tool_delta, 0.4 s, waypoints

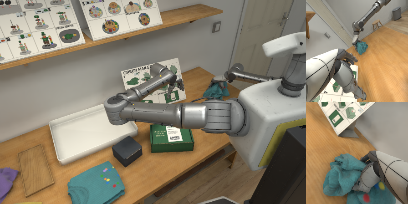R 447 933 1294, 0 100 0, -83 0 55, 44, tips 14 22 135, 24 108 136, 7 56 137, -12 56 132. L 124 763 1044, 7 100 6, -72 9 -69, 99, tips 9 6 134, 25 -109 135, 6 -109 136, -11 -109 131. Base. Camera 1780, -1 62 78, 100 2 0

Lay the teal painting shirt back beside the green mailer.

R500499450500500500456t504535490i500486503m498490494r500523499 L500500500500500500501t500500500i500500501m500500499r500501501
